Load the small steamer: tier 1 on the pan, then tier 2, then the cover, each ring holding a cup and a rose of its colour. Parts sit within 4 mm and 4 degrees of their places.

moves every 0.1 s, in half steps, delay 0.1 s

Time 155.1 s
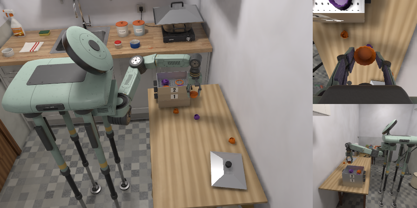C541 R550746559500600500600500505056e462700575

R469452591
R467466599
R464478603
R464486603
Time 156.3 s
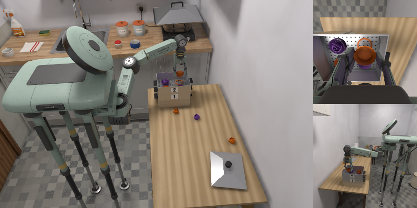C541 R532744612500600499600500505056e451704579

hold
hold
hold
R502522498
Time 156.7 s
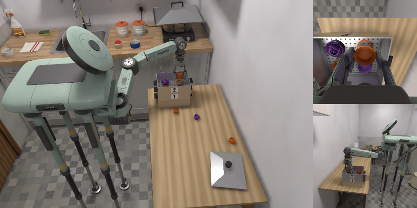C541 R532747612500600500600500505056e450706579

R502544498
R500554500
R500546502
R500532500
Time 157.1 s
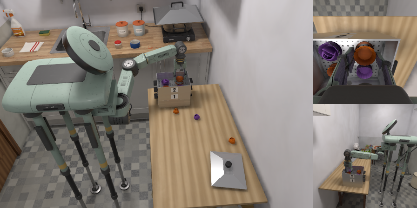C541 R532756612500600500600500505056e449709580

R500520498
R500510500
R500504500500500500509
hold
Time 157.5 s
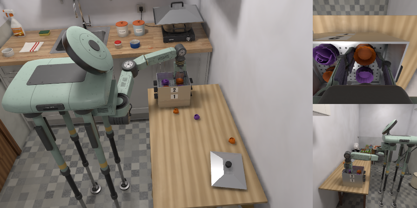C541 R532759612500600500600500505056e448711581

hold
hold
hold
hold
R500472500
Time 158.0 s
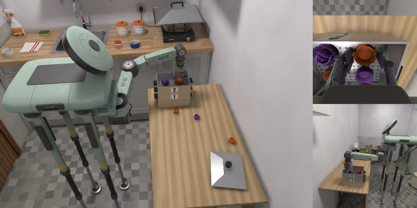C541 R532759612500600500600500505065e448711581

R500440500
R500410496
R498400488502500500500
R493410464504500500500
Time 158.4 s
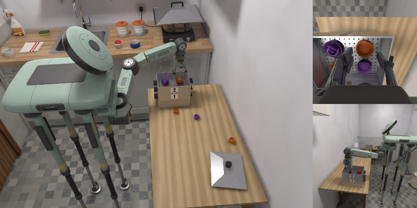C541 R532746612500600500600500505065e450706579

R488430436506500500500
R483466413508500500500
R481496399510500500491
R480518393510500502500
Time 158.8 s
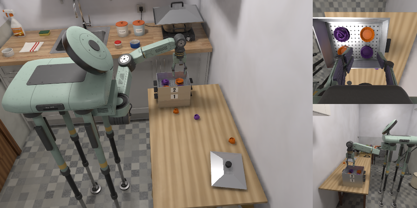C541 R529734598500600505600500505065e445698577

R480526391508500502500
R480530391e472488495
R482534395e480494497
R485544415
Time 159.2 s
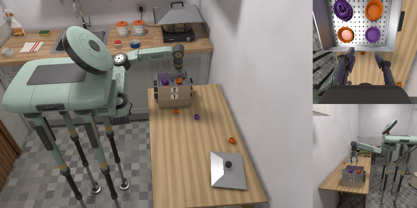C541 R525739576499599511600500505056e437695576

R490560442
R493584466
R497604482
R500610494
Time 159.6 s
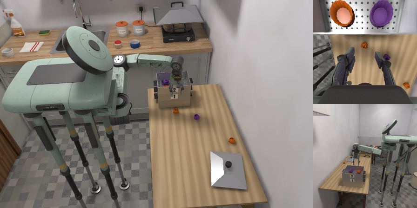C541 R523753565499599511600500505056e436698577

R500600498
R500580498
R500554500
R500530500
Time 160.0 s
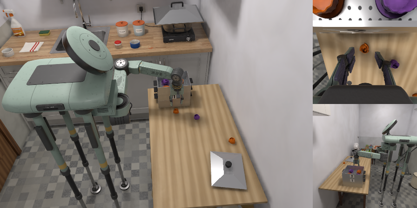C541 R523772564499599510600500505056e436708580

R500512500
hold
hold
hold
R498530500500506500500
